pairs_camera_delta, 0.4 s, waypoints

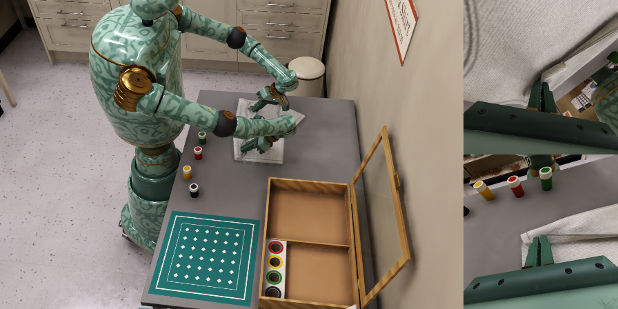R 50 -23 1736, -74 40 54, 12 -72 69, 3. L 104 -200 1901, -62 50 60, -71 -4 -70, 4. Base. Camera 1261, -1 -69 -72

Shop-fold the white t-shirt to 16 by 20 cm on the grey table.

R: position x=+1 y=+3 z=+2 rotation rx=+0.0 ry=-0.7 rz=+0.7 grip=-3 | L: position x=+2 y=+5 z=+5 rotation rx=+0.2 ry=+0.1 rz=+0.0 grip=-3 | base forward=+0 left=+0 turn_left=+0.0
